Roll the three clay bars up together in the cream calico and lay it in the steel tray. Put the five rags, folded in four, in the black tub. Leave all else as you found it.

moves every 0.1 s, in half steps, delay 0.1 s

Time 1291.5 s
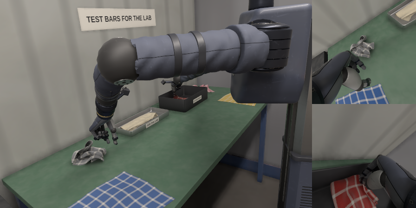C518 R524613654497594534493466594000t515541624i517550625m506545563r490543556l478542551e586546569 L449597449522598501580483442016t515475624i515432625m506456574r490460566l478461559e484511366

R504464482494504499500t501491500i499510501m500498507r500496504l501497503
R506458468493504500500t501483500i498518500m500499507r500498508l501498506
R508452454490506500500t500483500i498519500m500500505r500499507l500499504e538456517
R510448443486506498500
R510446440483506498500t500496500m500500502r500500502l500500502
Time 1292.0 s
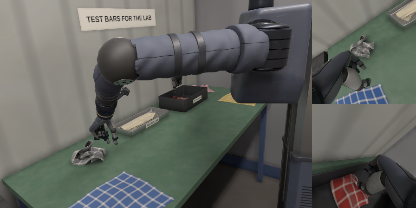C518 R525602646499596528498472596016t515525624i515568625m506544571r490540564l478540557e594538572 L449597449522598501580483442016t515475624i515432625m506457574r490460566l478461559e484511366

R510450440483504500500m500500502
R510456443484504499500m500500502r500500501
R508464454487504500500m500500502l501500501
R505472466490504500500
R503486480
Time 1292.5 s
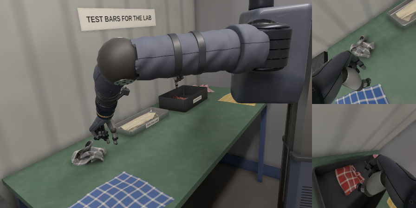C518 R528590631500599516501484599020t515522624i515571625m507543573r490540566l479540559e602528574 L449597449522598501580483442016t515475624i515432625m506456574r490460566l478461559e483511366

R500496493497500500500
hold
hold
R496510505500504500500t500504500i500496500
R493522508500508500500
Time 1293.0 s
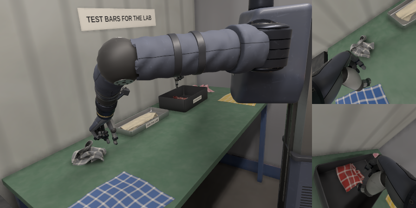C518 R528589630500599514502486599020t515523624i515571625m507543574r490540566l479540559e603526575 L449597449522598501580483442016t515475624i515432625m506456574r490460566l478461559e484511366

R490532510500512500500t500504500i500496500
R488536514502514499500t500503500i500496500
R488540517503516500500t500503500i500496500
R488542517503516500500t499503500i500495500
R486544515504516499500t500503500i501495500
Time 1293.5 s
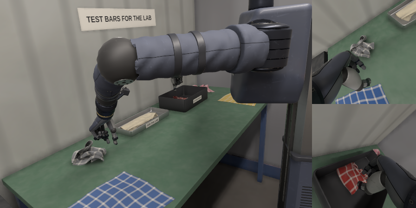C518 R525599634502599514514486598011t515528624i515565625m507543574r490540566l479540559e595535573 L449597449522598501580483442016t515475624i515432625m506456574r490460566l478461559e484511366

R486544515504516499500t500503500i501495500
R487540512502516499500t500503500i500495500
R488534511502514499500t500503500i500495500
R492528509503512500500t500503500i501495500
R496520508503508500500t500504500i501495500
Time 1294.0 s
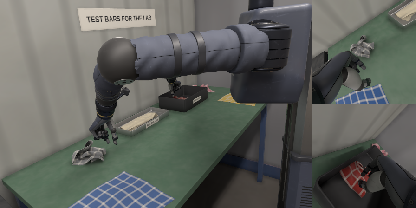C518 R521609637505599516528484595002t515533624i516557626m507544574r490540566l479540559e583544569 L449597449522598501580483442016t515475624i515432625m506456574r490460566l478461559e484511366

R496510505i501495500
Rt500504501i500496500
Rt500504500
Rt500505500
Rt500502499i501498499
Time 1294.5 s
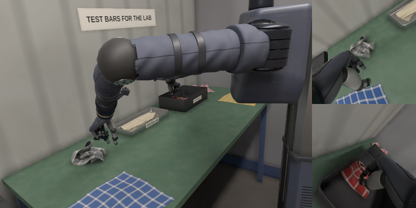C518 R521611638505599516530483594000t515538625i517552626m507544574r490540566l479540559e579546567 L449597449522598501580483442016t515475624i515432625m506456574r490460566l478461559e484511366

Rt500506498i501493498m500500499r500500499
Rt501510496i502489496m500500497r500500497l500500497 L500498500
R502498499t500505499i500495499e502500506 Le500504497
Rm500500497r500500497e506506508 Le502508496
R500498500m500500497r500500497l500501498e506514508 Le502512493
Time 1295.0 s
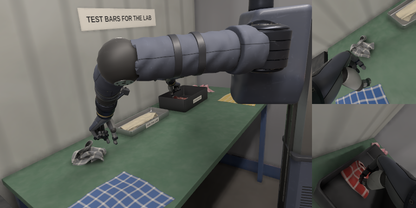C518 R521611638505599516530483594000t515539624i517550625m507544571r490540563l479540556e579546568 L449597449522598501580483442016t515475624i515432625m506456574r490460566l478461559e484511366

Ri500497499r500501498e508520507 Le502514493
Rt500504499i500499500m499500500r500501500l500500501e509520508 Le502516493
Rm500500502r500501501e509522508 Le502516493
Rt501506498i501496499e508522507 Le504518492
Rm501500500l501500500e505520506 Le504518495
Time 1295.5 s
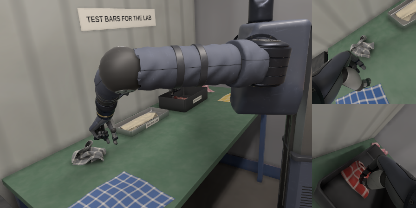C518 R521611638505599516530483594000t515540625i517551626m506544570r490541562l478540556e582551570 L449597449522598501580483442016t515475624i515432625m506456574r490460566l478461559e484515364

R500500500m500500499r500500499l500500499e504516505 L502500499e502514496
R500502500m500500498l500500499e502512503 Le502508499
Ri500496499l500500499 L500500500
Rt500504499r500500499
hold
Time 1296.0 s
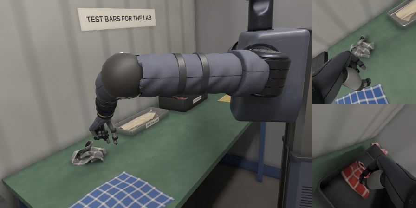C518 R521611638505599516530483594000t515540624i517551626m507544569r490541561l478540555e583555571 L449597449522598501580483442016t515475624i515432625m506456574r490460566l478461559e485518363

Ri501496499
Rt500504498i501497499
R500500500500502500500
R501506504498506504500
R501512512494512509500
R502518519494518512500
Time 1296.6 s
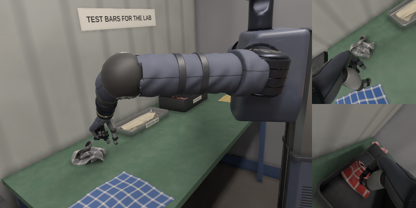C518 R521612639503599515534485593000t515539624i517550625m507544568r490541561l478540555e582555571 L449597449522598501580483442016t515475624i515432625m506457574r490460566l478461559e485518363

R501522522494522515500
R501524522494524515500
R503522520495522516500t500504498i500499499
R502522516497518512500
R504520512499512508500
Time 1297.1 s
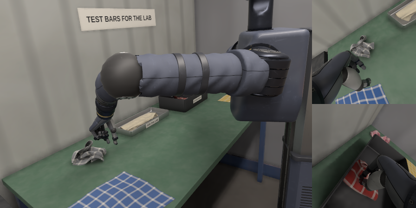C518 R521618644492599510553496585000t514538624i517549625m507544568r490541561l478540555e575558568 L449597449522598501580483442016t515475624i515432625m506456574r490460566l478461559e485518363

R502520506499506506500
R504520505
R502518503i501498499
R502512503t501507498i501496498
R502506503t501501500i500504501m500500501r500500501l500500501
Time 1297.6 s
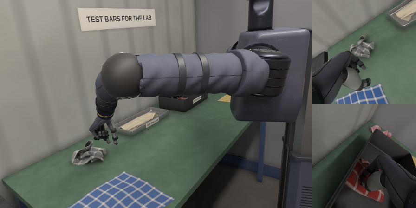C518 R522623646489599509556498583000t514537624i518548624m507544568r490541561l478540555e571559566 L449597449522598501580483442016t515475624i515432625m506456574r490460566l478461559e485518363

R502500503t500485501i497522503m500500504r500500502l501499502
R504500505t500474501i497534502m500500505l501498503
R504500505t500475500i498532500m500500504r500500502
R502500503t500483499i499520497r500500502l500500502
R504500505t501490499i500510497r500500502
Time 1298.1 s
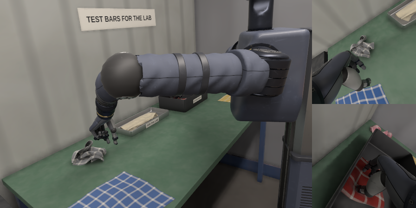C518 R522624647490599509556498583033t515514625i515579627m507543574r490541564l479538558e570559566 L449597449522598501580483442016t515475624i515432625m506456574r490460566l478461559e485518363

R505498506i500505498r500500502
R504498505t501498500i500501500 L500500500
R505500506t500502500i500499501
R505500506i500498501
R504500505t500504500i500496500
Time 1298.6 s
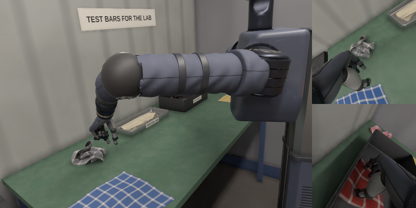C518 R524624649489599509556498583041t515508624i515585625m507543574r490540566l479539559e569559566 L449597449522598501580483442016t515475624i515432625m506457574r490460566l478461559e485518363

R505500506t500508500i500492500m500500498r500500498l500500499
R505500506t500510500i500490500m500500497r500500497l501500497
R504500505i500493500m500500497
R504500505t500505500m500500497r500500497l501500497
R505500506t500503500i500497500m500500497r499500497
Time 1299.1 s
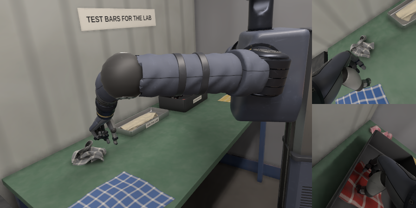C518 R525624650489599509556498583025t515518624i515574625m507544571r491540563l479539557e569558566 L449597449522598501580483442016t515475624i515432625m506457574r490460566l478461559e485518363

R505500506r499501498l500501499
R504500505t500502500r500501500
R502500503t500502500m500500501r500500501l500501501
R502500503m500500502r500500502l500500502
R502500503i500499500m500500503
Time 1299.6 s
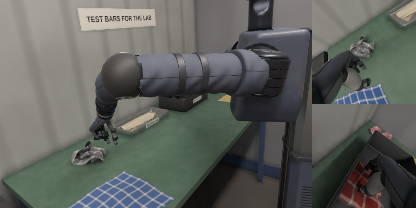C518 R525624652489599509556498583021t515521624i515572625m507543569r490541561l479540556e567558566 L449597449522598501580483442016t515475624i515432625m506457574r490460566l478461559e485518363

R502500503r500500502
Rl500500501
Rt500501500m500500501
Rr500500501
Rm500500501l500500501
hold
R497500492m500500501
R494500482499500498500i500501500m499500502r500500501l501499501
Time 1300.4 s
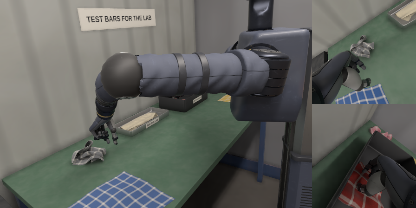C518 R526624652489599509556498583020t515522624i515571625m507543572r490541564l478540558e567558566 L449597449522598501580483442016t515475624i515432625m506456574r490460566l478461559e485518363

R494500475t500499500
R492500469499500498500r500499501
R489500466498500497500
R489500466
R489500468499500498500
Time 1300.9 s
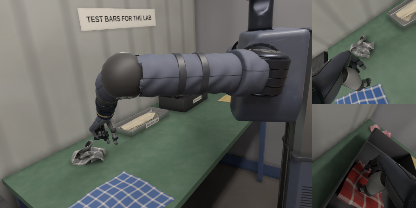C518 R524624645491599508556498583021t515522624i515572625m506543574r490540566l479539559e572560567 L449597449522598501580483442016t515475624i515432625m506456574r490460566l478461559e485518363

R490502470499500498500
R492500479
R495500486
R497492492499500498500
R499484496
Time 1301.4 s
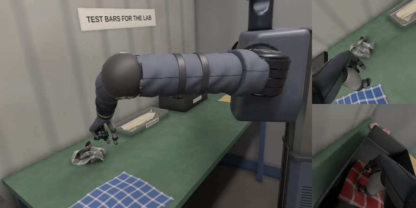C518 R521624639492599508556498583021t515522624i515572625m506543574r490540566l479539559e575561567 L449597449522598501580483442016t515475624i515432625m506457574r490460566l478461559e485518363

R500470500502500499500e508484511
R500462500t500501500i500499500
R502454493502496499500
R503448488500490497500
R507440480499482496500
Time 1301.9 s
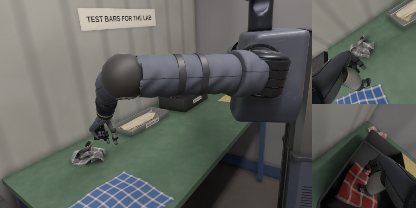C518 R521616638493599509555496583020t515522624i516571625m506543574r490540566l479539559e578557569 L449597449522598501580483442016t515475624i515432625m506456574r490460566l478461559e485519363

R510432470498476494500
R513426460498472491500
R513424458498468491500
R513428458498468491500
R511434462498470494500
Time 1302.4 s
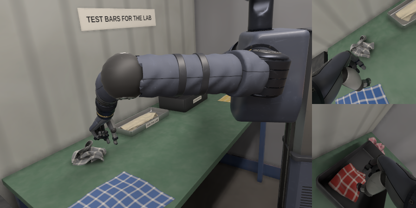C518 R524598629498600508535494593020t515522624i516571625m506543574r490540566l479539559e592548574 L449597449522598501580483442016t515475624i515432625m506456574r490460566l478461559e485519363

R508446467498474494500
R506458475498480494500
R505476486498488497500
hold
R500500500500500500500
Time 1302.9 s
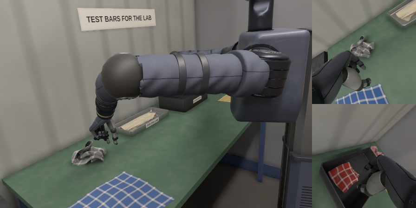C518 R526585621501600507515493599020t515522624i516571625m506543574r490540566l479539559e601540575 L449597449522598501580483442016t515475624i515432625m506457574r490460566l478461559e485519363

hold
hold
R503498498 L503500498 B501500500
R508498497 L508500497 B503500500
R512500496 L512500496 B506500500
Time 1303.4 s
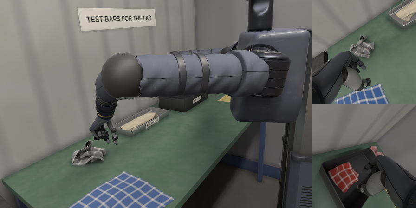C518 R526585621502600507515493599020t515522624i516571625m506543574r490540566l479539559e601540575 L449597449522598501580483442016t515475624i515432625m506456574r490460566l478461559e485519363

R516502495 L516500495 B509500500
R519500496 L521500494 B511500500
R522500493 L522500493 B512500500
R527500492 L527500492 B514500500
R531498492 L530500493 B515500500
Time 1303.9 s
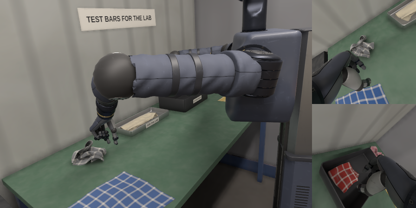C518 R526585621501600507515493599020t515522624i516571625m506543574r490540566l479539559e602535576 L449597449522598501580483442016t515475624i515432625m506456574r490460566l478461559e481518361

R530500493 L530500493 B515500500
R530500493 L528500491 B515500500
R528500491 L528500491e504492492 B515500500
R527498492 L527500492 B514500500
R525500494 L524500492 B512500500
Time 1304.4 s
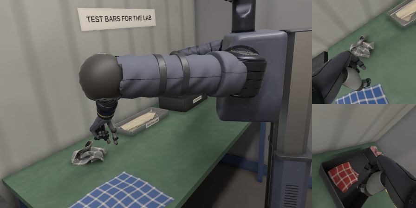C518 R527585621501600507515493599020t515522624i516571625m506543574r490540566l479539559e601525577 L449597449522598501580483442016t515475624i515432625m506456574r490460566l478461559e475517360

R520500493 L521500494 B510500500
R516498495 L516498495 B508500500
R510498497 L512500496 B505500500
R506500498 B503500500
hold
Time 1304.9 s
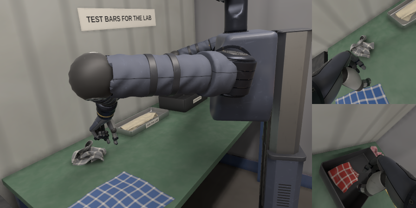C518 R526585621502600507514493599020t515522624i516571625m506543574r490540566l479539559e600519577 L449597449522598501580483442016t515475624i515432625m506456574r490460566l478461559e471517359

hold
hold
R492502489500494500500 L501500494500502500500t500503500i500497500
R480504477500486500500 L500498490501504502500
R476504471500480500500 L499498488500506503500
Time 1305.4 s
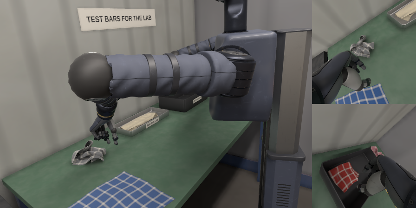C518 R526585620501600507513493599020t515522624i516571625m506543574r490540566l479539559e600519577 L449597449522598501579483442017t515476624i515431625m506456574r490460566l478461559e470517359

R473504468498478501500 L499498486500508503500
R469506466498478501500 L499498486501508502500
R467508462498476501500 L498498484501508502500
R464508459500474500500 L500498483500510503500
R463508458500472500500 L498498481500510503500
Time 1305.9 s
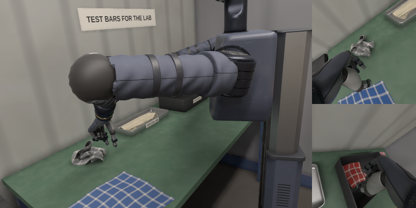C518 R518586612500600506493494600020t515522624i516571625m506543574r490540566l479539559e599520578 L449597445520598500576485437020t515478625i515429625m506456574r490460566l478461559e472517355

R462508456497470500500 L498498481500510503500
R461508454497470500500 L498498481500510503500
R460508453498470501500 L500498480501510502500
R458508451498470501500 L499498478501510502500
R457508450500468500500 L499498478500512503500
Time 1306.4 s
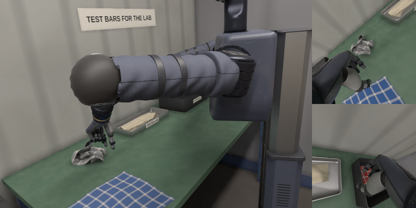C518 R507589600498600505466495594020t515522624i516571625m506543574r490540566l479539559e596525579 L448596440517599499570487429020t515478625i515429625m506456574r490460566l478461559e475517350

R457508450500468500500 L499498478500512503500
R459508448497470500500 L499498478500510503500
R459508448497470500500 L500498480501510502500
R460508450500470500500 L500500480501512502500e513496480
R462506449500472500500 L499500478500512503500e512494483
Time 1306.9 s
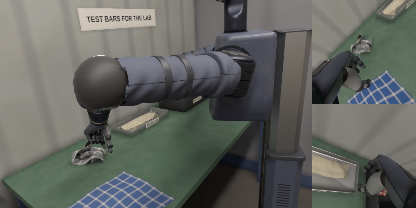C518 R496591586498600503440496580020t515522624i516571625m506543574r490540566l479539559e591533580 L448596434515599497562489423020t515478625i515429625m506456574r490460566l478461559e478517344

R463506448498472501500 L499498478500510503500
R466506445497472500500 L502500479501510502500
R468504441499472498500 L502500479501512502500
R469504438500472500500 L502500479501512502500
R471504434500472500500 L502500479502512503500
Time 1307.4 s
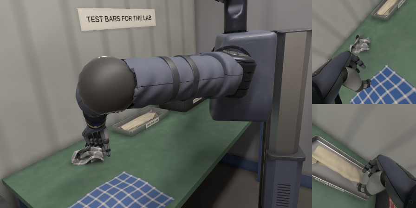C518 R486593571498600502421497562020t515522624i516571625m506543574r490540566l479539559e584542580 L448596428512599496554490416020t515478625i515429625m506456574r490460566l478461559e482518339

R473504430499472498500 L502500479502512503500
R474504429499472498500 L502500479501512502500
R478506427499472498500e465524494 L502500479501510502500
R478504424499470498500 L503500478500512503500
R478504421498470501500 L502500476500512503500
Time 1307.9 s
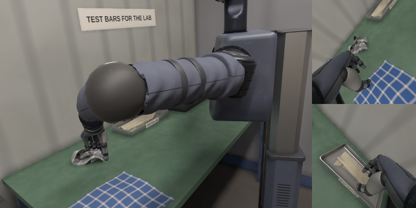C518 R479594552499600501408499539020t515522624i516571625m506543574r490540566l479539559e575551578 L448596422509600497545493411020t515478625i515429625m506456574r490460566l478461559e486519334

R481504422498472501500 L502500476501512502500
R483504420499474498500 L502500476501512502500
R483504420499474498500 L504500475501514502500
R486506425500476500500 L503500478501512502500
R492502453500484500500 L502500486501508502500
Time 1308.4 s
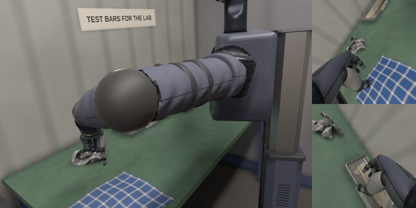C518 R473595531500600500401500513020t515522624i516571625m506543574r490540566l479539559e564559574 L449596416506600497534495406020t515478625i515429625m506456574r490460566l478461559e490522329

hold
hold
hold
hold
hold
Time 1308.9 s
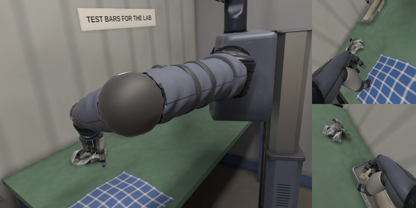C518 R472595525500600500400500506020t515522624i516571625m506543574r490540566l479539559e560561572 L449596414505600497530495405020t515478625i515429625m506456574r490460566l478461559e492522328

L500500497
R500500500 L499500498
hold
L500500500
hold
hold
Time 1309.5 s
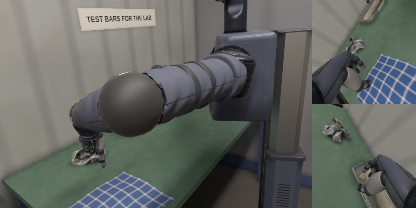C518 R472595525500600500400500506020t515522624i516571625m506543574r490540566l479539559e560561572 L449596414505600497530495405020t515478625i515429625m506456574r490460566l478461559e492522328

R495502466500490500500 L502500489500504500500
R490504433500480500500 L503500478501510502500
R487506420500478500500 L504500472501514502500
R490506420500478500500 L506500471501516502500
R491506422500480500500 L506500471501516502500
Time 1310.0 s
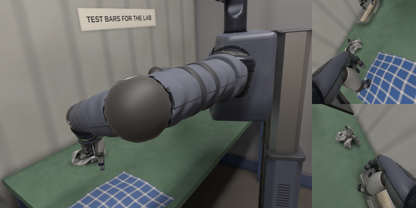C518 R470596511500600500400500493020t515522624i516571625m506543574r490540566l479539559e554565569 L449596409504600497523496403020t515478625i515429625m506456574r490460566l478461559e494523326

R494506422500480500500 L507502470501516502500e519500486
R499506418500480500500 L508504467501516502500
R502508416500480500500e456516465 L508506467501516502500
R505508414500482500500e457516462 L508506464503516500500
R509508411500482500500e456518458 L511508462501518502500
